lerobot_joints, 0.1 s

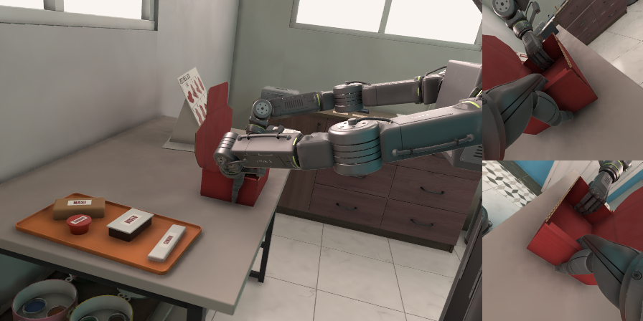R joints 73 17 -88 38 112 -62 -73, 631 -117 817, 1 -12 -99, 11 99 -11, 8, tips 12 38 105, 17 58 105, 3 59 104, -10 60 102, -24 73 92. L joints 70 23 -88 46 123 -57 -77, 616 104 817, 1 -8 -100, -14 99 -8, 6, tips 12 -24 105, 17 -42 104, 3 -44 105, -11 -44 102, -24 -46 93. Torso joints 712. Base. Camera 407 1018 1261, 21 -92 -34, -96 -26 12
{"right_j1.pos": 72.8, "right_j2.pos": 16.8, "right_j3.pos": -88.3, "right_j4.pos": 37.8, "right_j5.pos": 112.1, "right_j6.pos": -62.0, "right_j7.pos": -73.3, "right_grip.pos": 10, "right_thumb_x.pos": 12.4, "right_thumb_y.pos": 38.3, "right_thumb_z.pos": 104.9, "right_index_x.pos": 17.0, "right_index_y.pos": 58.5, "right_index_z.pos": 104.7, "right_middle_x.pos": 3.4, "right_middle_y.pos": 59.4, "right_middle_z.pos": 104.2, "right_ring_x.pos": -10.3, "right_ring_y.pos": 59.5, "right_ring_z.pos": 102.1, "right_little_x.pos": -23.6, "right_little_y.pos": 73.0, "right_little_z.pos": 92.2, "left_j1.pos": 70.3, "left_j2.pos": 22.8, "left_j3.pos": -88.0, "left_j4.pos": 46.0, "left_j5.pos": 123.2, "left_j6.pos": -56.5, "left_j7.pos": -76.9, "left_grip.pos": 8, "left_thumb_x.pos": 11.6, "left_thumb_y.pos": -23.9, "left_thumb_z.pos": 104.6, "left_index_x.pos": 17.4, "left_index_y.pos": -42.1, "left_index_z.pos": 103.8, "left_middle_x.pos": 3.4, "left_middle_y.pos": -43.6, "left_middle_z.pos": 104.6, "left_ring_x.pos": -11.0, "left_ring_y.pos": -44.5, "left_ring_z.pos": 102.5, "left_little_x.pos": -23.9, "left_little_y.pos": -45.7, "left_little_z.pos": 92.7, "t1.pos": 712.3, "forward.pos": 0.0, "left.pos": 0.0, "turn_left.pos": 0.0}

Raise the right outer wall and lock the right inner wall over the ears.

{"right_j1.pos": 71.1, "right_j2.pos": 16.8, "right_j3.pos": -85.7, "right_j4.pos": 35.7, "right_j5.pos": 114.7, "right_j6.pos": -62.3, "right_j7.pos": -76.0, "right_grip.pos": 9, "right_thumb_x.pos": 13.3, "right_thumb_y.pos": 36.3, "right_thumb_z.pos": 103.9, "right_index_x.pos": 18.0, "right_index_y.pos": 61.5, "right_index_z.pos": 104.7, "right_middle_x.pos": 3.4, "right_middle_y.pos": 62.4, "right_middle_z.pos": 104.1, "right_ring_x.pos": -10.3, "right_ring_y.pos": 61.5, "right_ring_z.pos": 102.1, "right_little_x.pos": -23.2, "right_little_y.pos": 72.6, "right_little_z.pos": 92.2, "left_j1.pos": 70.3, "left_j2.pos": 22.1, "left_j3.pos": -87.9, "left_j4.pos": 44.3, "left_j5.pos": 123.2, "left_j6.pos": -56.8, "left_j7.pos": -76.6, "left_grip.pos": 0, "left_thumb_x.pos": 10.6, "left_thumb_y.pos": -23.9, "left_thumb_z.pos": 104.6, "left_index_x.pos": 17.4, "left_index_y.pos": -43.1, "left_index_z.pos": 103.8, "left_middle_x.pos": 3.5, "left_middle_y.pos": -42.8, "left_middle_z.pos": 104.2, "left_ring_x.pos": -11.0, "left_ring_y.pos": -43.5, "left_ring_z.pos": 102.5, "left_little_x.pos": -24.9, "left_little_y.pos": -45.7, "left_little_z.pos": 92.7, "t1.pos": 711.9, "forward.pos": 0.0, "left.pos": -0.1, "turn_left.pos": 0.0}
